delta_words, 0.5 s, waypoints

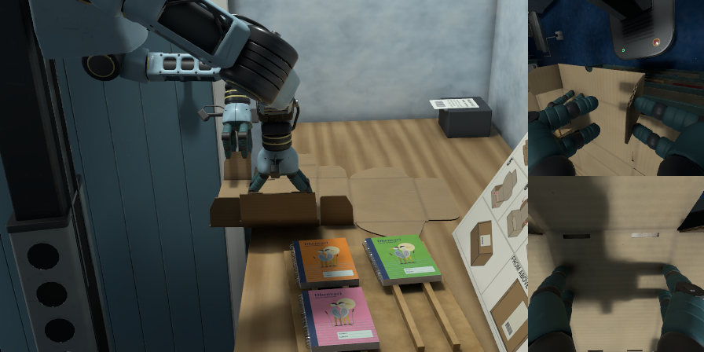R 2 596 1190, 0 100 0, -100 0 7, 112, tips 19 -67 131, 19 67 131, -19 67 131, -19 -67 131. L -88 556 1340, -3 86 -51, 6 51 86, 37, tips 19 27 111, 19 -26 111, -19 -26 111, -19 27 111. Base. Camera 610, -2 40 91, 100 5 0

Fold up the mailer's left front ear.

R down 10 near 1 tipaway 0 close 10t500502500i500497502m500498501r500503501 L left 4 down 28 near 64 tipnear 4 close 1t500500500i500500500m500500500r500500500 B500500500
